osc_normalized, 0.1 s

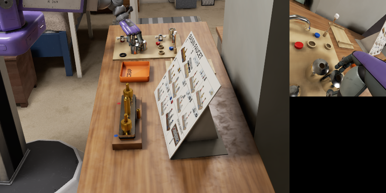R 565 230 47, 0 0 -100, 78 -63 0, 54, tips 15 13 122, 24 82 123, 6 82 122, -9 32 79, -18 32 70. Camera 832 -1480 824, -11 84 -53, 99 11 -4

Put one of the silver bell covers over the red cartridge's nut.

[0.001, -0.001, -0.005, -0.001, 0.001, -0.014, -0.06, 0.000, 0.020, 0.000, 0.000, -0.029, 0.002, 0.000, -0.020, 0.000, 0.000, 0.000, 0.000, 0.000, 0.000, 0.000]
